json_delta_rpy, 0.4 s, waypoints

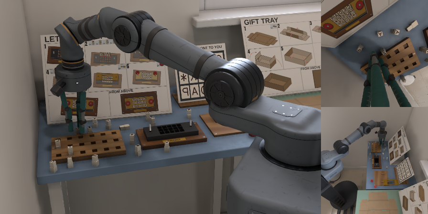R 733 -113 38, 5 0 -100, -68 -74 -3, 26. Base. Camera -56 813 658, 43 -80 -43, -89 -46 -2

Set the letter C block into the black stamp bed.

{"arm": {"position": {"x": 0.2, "y": -0.1, "z": -0.4}, "grip": 0.00}}
